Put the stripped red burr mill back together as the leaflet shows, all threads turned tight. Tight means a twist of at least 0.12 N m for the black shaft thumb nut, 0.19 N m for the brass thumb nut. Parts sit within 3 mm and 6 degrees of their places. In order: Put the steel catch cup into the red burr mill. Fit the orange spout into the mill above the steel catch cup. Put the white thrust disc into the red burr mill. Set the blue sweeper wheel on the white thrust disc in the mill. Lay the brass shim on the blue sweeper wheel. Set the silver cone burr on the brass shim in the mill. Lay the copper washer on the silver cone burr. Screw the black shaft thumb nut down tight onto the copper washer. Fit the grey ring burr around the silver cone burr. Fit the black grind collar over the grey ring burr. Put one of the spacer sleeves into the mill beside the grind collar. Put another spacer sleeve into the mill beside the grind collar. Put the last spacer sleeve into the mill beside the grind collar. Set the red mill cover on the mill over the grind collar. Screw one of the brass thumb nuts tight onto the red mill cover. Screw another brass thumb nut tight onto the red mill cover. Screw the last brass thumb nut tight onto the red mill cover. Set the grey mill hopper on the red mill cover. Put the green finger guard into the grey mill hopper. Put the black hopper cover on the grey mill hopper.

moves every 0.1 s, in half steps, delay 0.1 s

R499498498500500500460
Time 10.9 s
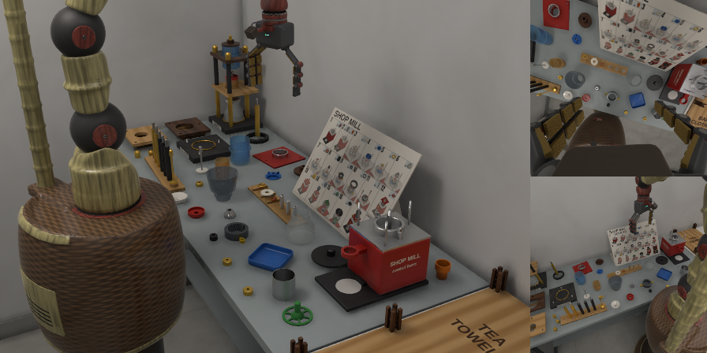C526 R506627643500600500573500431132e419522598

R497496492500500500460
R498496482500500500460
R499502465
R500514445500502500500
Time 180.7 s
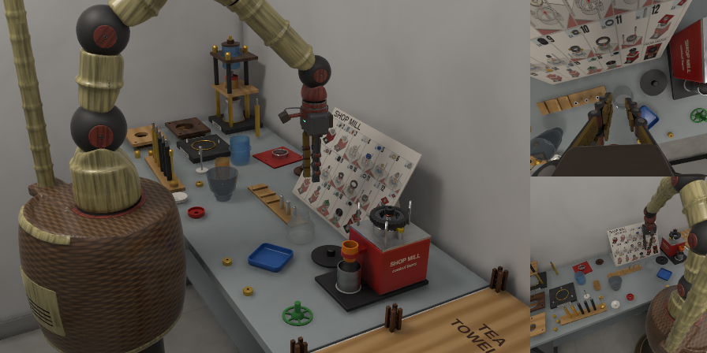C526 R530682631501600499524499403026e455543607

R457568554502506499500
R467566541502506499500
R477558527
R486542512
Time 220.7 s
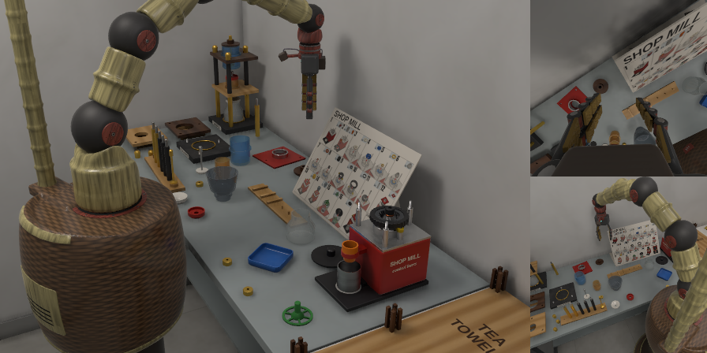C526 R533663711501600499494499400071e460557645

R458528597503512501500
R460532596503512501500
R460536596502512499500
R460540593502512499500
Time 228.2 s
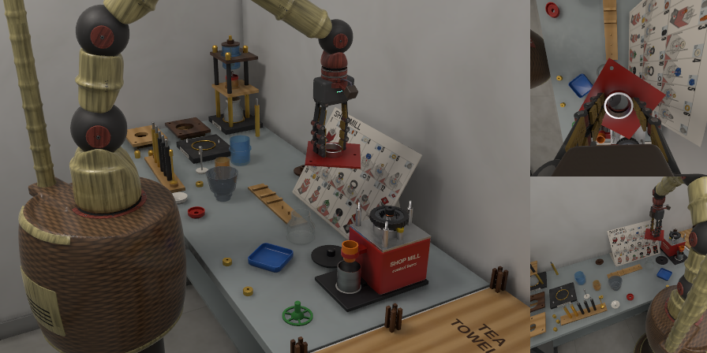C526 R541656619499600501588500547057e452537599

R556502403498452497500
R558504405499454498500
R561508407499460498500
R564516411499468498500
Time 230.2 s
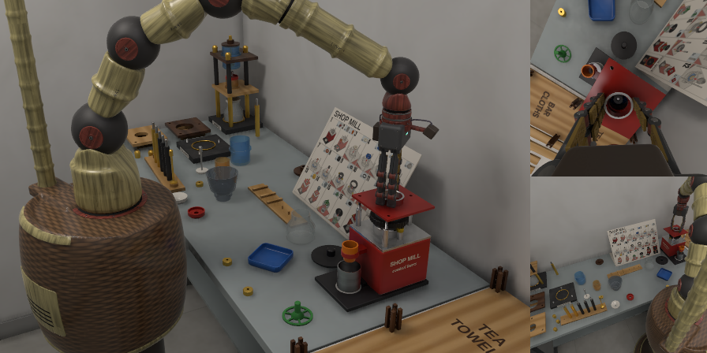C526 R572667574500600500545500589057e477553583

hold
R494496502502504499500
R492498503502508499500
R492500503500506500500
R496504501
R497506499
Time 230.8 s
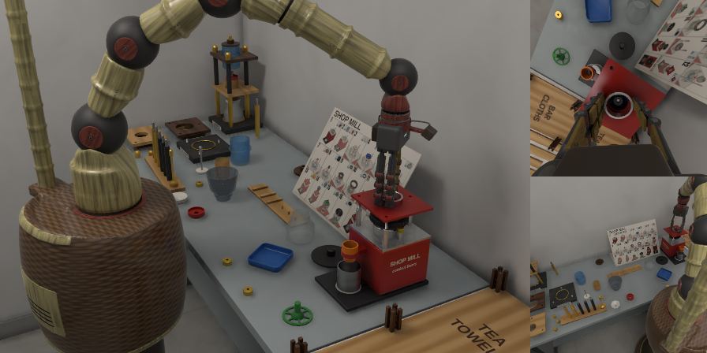C526 R571668574500600500548500588057e476553583

R497506499
R497504499
R496506501
R497494499
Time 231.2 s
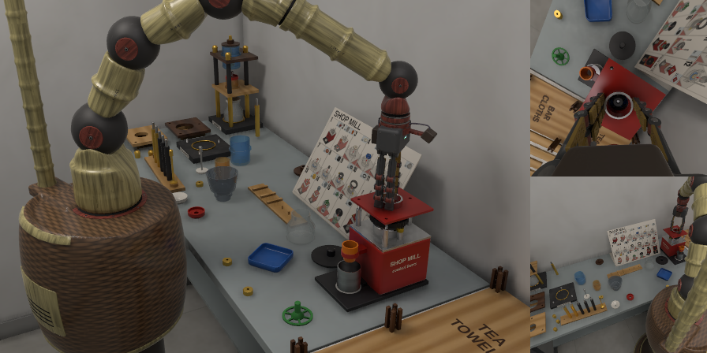C526 R571670574500600500548500588056e477553583

hold
hold
hold
hold
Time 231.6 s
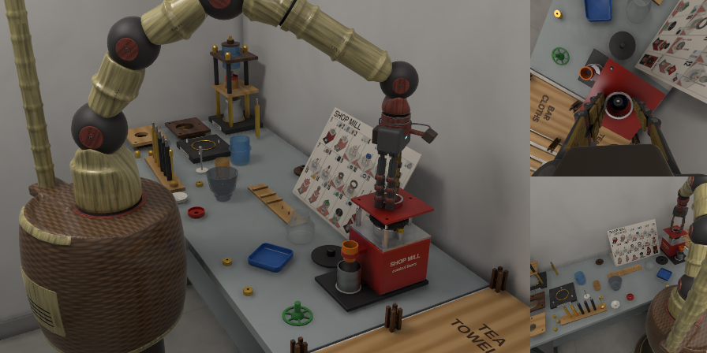C526 R571670574500600500548500588056e477554583

R496494501
hold
R496494501
R496492501
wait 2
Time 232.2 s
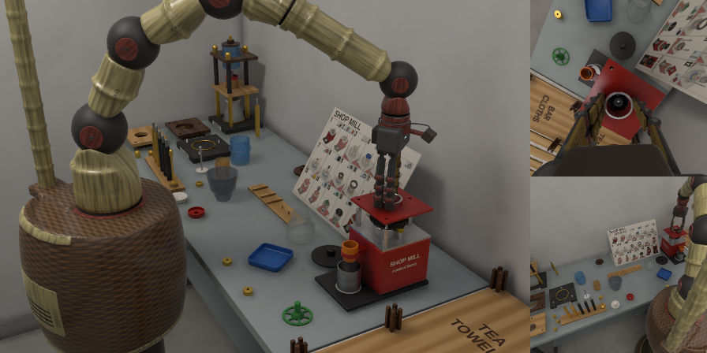C526 R571669574500600500548500588056e477553583

hold
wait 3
R499494498
R501494497
R499496496500502500500
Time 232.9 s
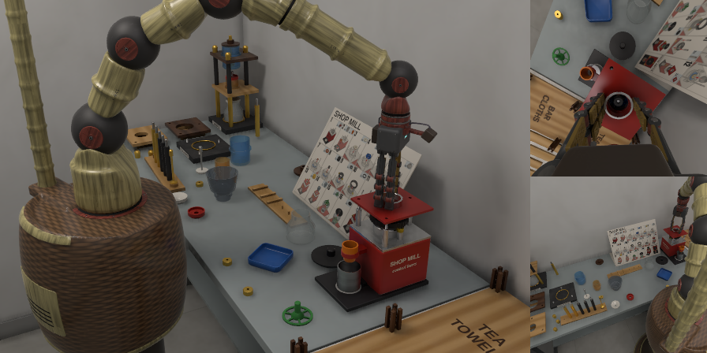C526 R571669574500600500548500588056e477553583

R498500497
R497504499
R497504502
R496504501
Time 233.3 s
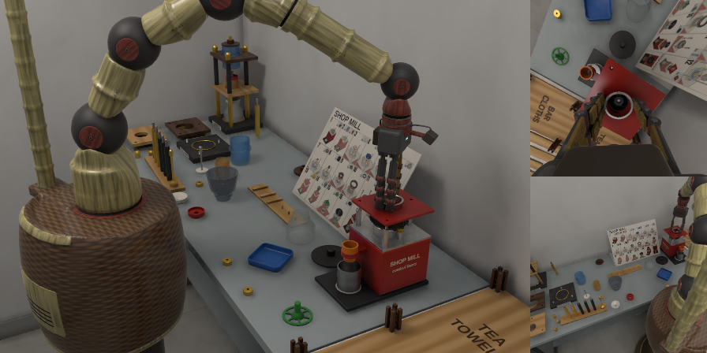C526 R571670573500600500549500587056e478554583

R496504501
R496504501
R497504499
R497504499
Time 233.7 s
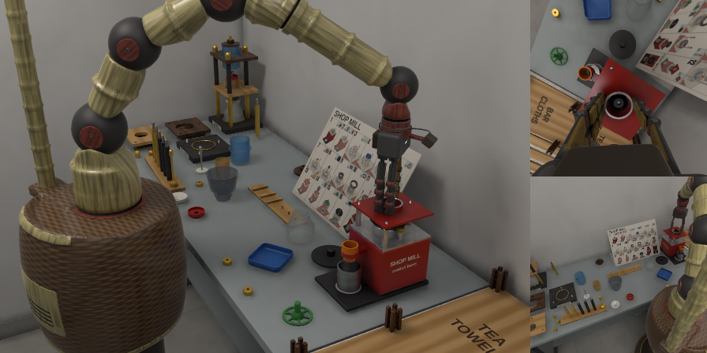C526 R571672573500600500549500587056e478555583

R497504499
R496502501
hold
hold
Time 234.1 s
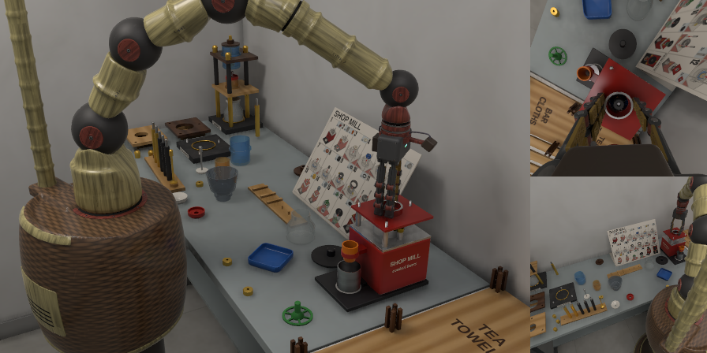C526 R571674573500600500549500587056e479556583

hold
R497496499500500500510
R497496499500500500508
hold
hold
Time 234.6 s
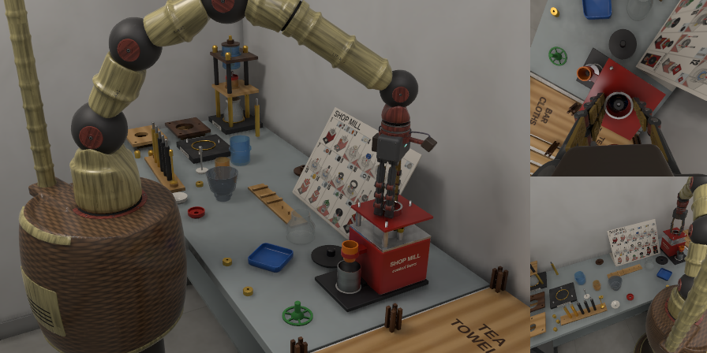C526 R571674573500600500549500587056e479556583

hold
R497496499
hold
hold
R496480501
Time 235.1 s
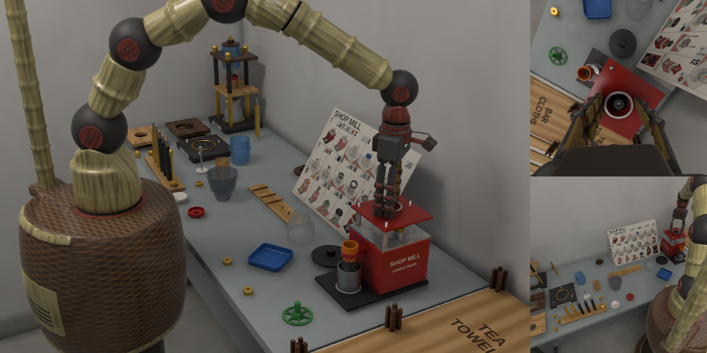C526 R571674573499600500549500587065e479556582

R496462501501500497474
R487440499501504497500
R473434496500506500500
R454444492500512500500
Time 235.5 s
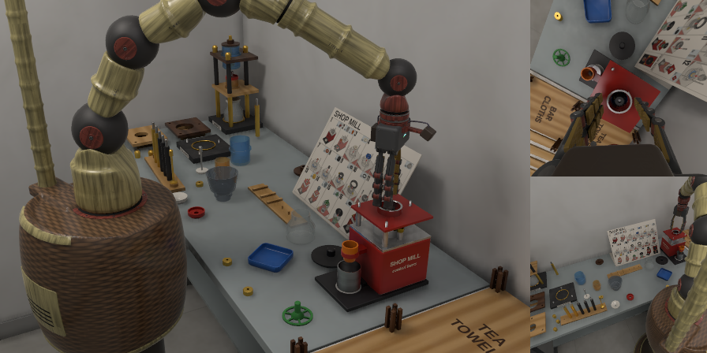C526 R570666573501600500550500586064e476552583

R431468490501516502500
R413494487501522502500
R405514486498526501500
R398536483498528501500
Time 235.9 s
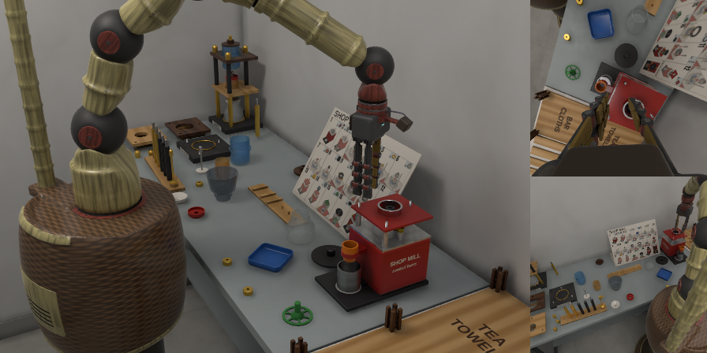C526 R558661571501600501559499580040e464543582

R399546485501528502500
R402552485501528502500
R406556485498528501500
R406560485498528501500
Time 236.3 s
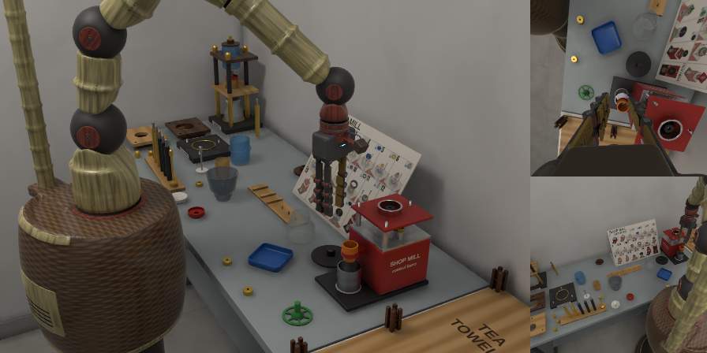C526 R535672568501600500576499564039e453539581

R407562486501528502500
R407562486501528502500
R409564485498528501500
R412566486498528501500
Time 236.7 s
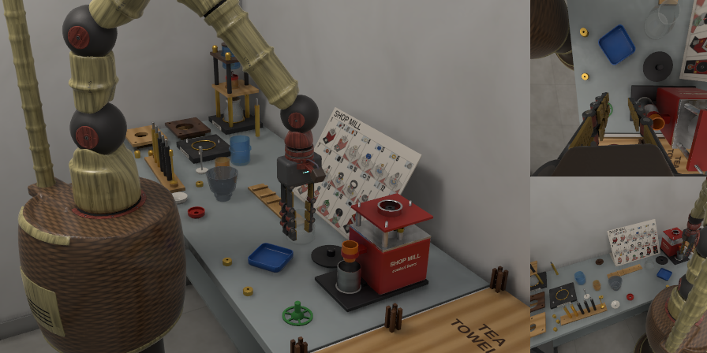C526 R518684565500600501587499550039e448539580

R415568486500528500500
R416570488500526500500
R419568489498524501500
R430562488498518501500
